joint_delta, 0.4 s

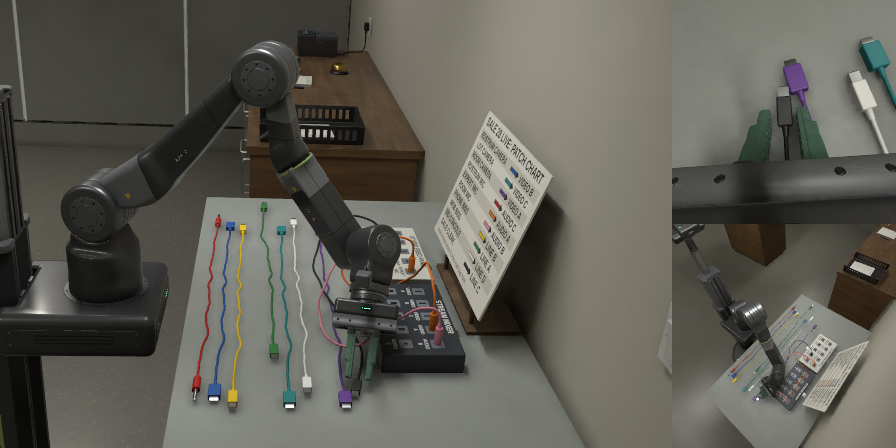R joints 15 55 88 -56 51 -51, 542 -320 887, -14 -63 -76, -98 21 1, 24. Torso joints 475. Base. Camera 369 -1478 1664, 9 91 -39, 100 -8 6

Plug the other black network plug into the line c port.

R507509500490491508500 B500500500
